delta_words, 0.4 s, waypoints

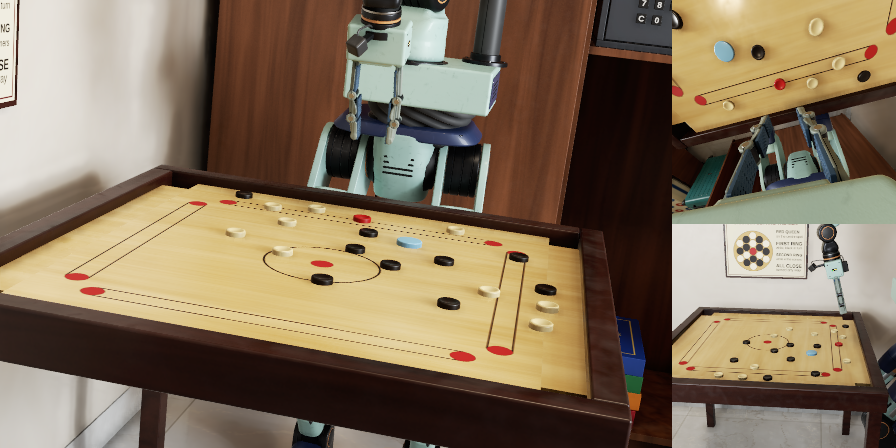R 91 267 1707, 5 97 25, -98 0 21, 46. Base. Camera 428, 3 25 97, 99 -11 0

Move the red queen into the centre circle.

R down 94 B500500500
